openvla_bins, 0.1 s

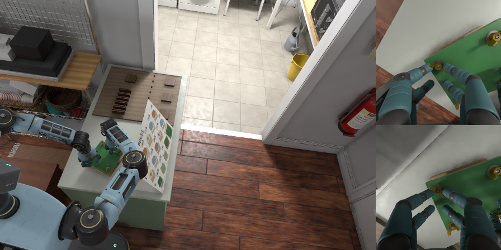R -396 131 1374, -9 55 83, -69 56 -45, 15, tips 18 -16 131, 19 15 131, -19 15 131, -19 -15 131. L -514 193 1320, -9 56 83, 81 -44 39, 17, tips 19 16 131, 19 -17 131, -19 -16 131, -19 16 131. Base. Camera 2142, 9 -55 -83

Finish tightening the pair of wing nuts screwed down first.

128 128 128 127 132 133 27 128 128 128 128 128 128 128 128 128 128 128 128 128 128 128 128 128 128 7 128 128 128 128 129 128 128 128 128 128 128 128 128 128 128
